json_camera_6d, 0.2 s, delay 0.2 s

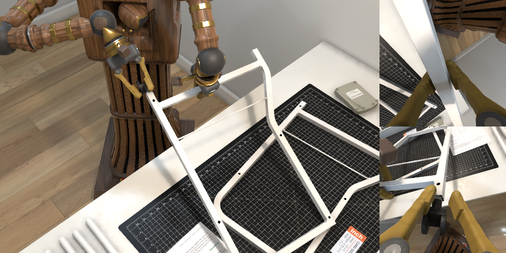R -130 -104 1199, 51 84 18, -86 50 10, 23. L 31 -105 1275, -10 28 95, -48 -85 20, 8. Camera 1878, 1 -65 -76
{"right": {"position": [-0.130, -0.104, 1.199], "rotation": [0.001, 0.207, -0.978, -0.863, 0.495, 0.104], "gripper": 0.023}, "left": {"position": [0.031, -0.105, 1.275], "rotation": [-0.872, 0.435, -0.224, -0.478, -0.854, 0.203], "gripper": 0.008}}

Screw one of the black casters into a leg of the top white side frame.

{"right": {"position": [-0.124, -0.104, 1.202], "rotation": [-0.014, 0.202, -0.979, -0.860, 0.497, 0.114], "gripper": 0.021}, "left": {"position": [0.031, -0.106, 1.274], "rotation": [-0.872, 0.437, -0.223, -0.480, -0.854, 0.203], "gripper": 0.000}}
